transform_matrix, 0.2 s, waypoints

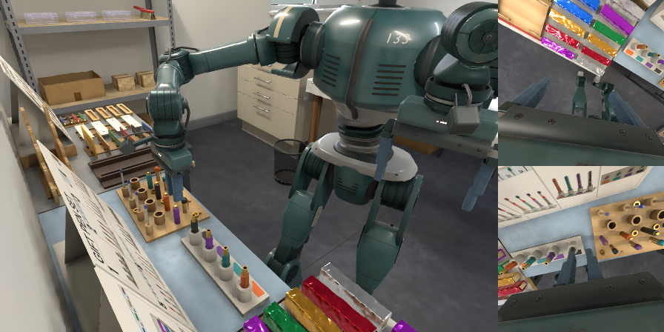R 456 -259 932, 0 0 -100, -29 -96 0, 20. L 371 201 1101, 0 0 -100, 0 -100 0, 110. Base. Camera 837 224 1355, -70 -51 -51, -60 80 2
right matrix: 0.958 -0.286 0.004 0.456 -0.286 -0.958 -0.002 -0.259 0.004 0.000 -1.000 0.932; gripper: 0.020
left matrix: 1.000 0.002 0.000 0.371 0.002 -1.000 0.000 0.201 0.000 0.000 -1.000 1.101; gripper: 0.110
base: 0.000 0.000 0.000

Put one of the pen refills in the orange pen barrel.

right matrix: 0.953 -0.302 0.004 0.474 -0.302 -0.953 -0.002 -0.305 0.004 0.000 -1.000 0.929
left matrix: 1.000 0.002 0.000 0.371 0.002 -1.000 0.000 0.200 0.000 0.000 -1.000 1.101
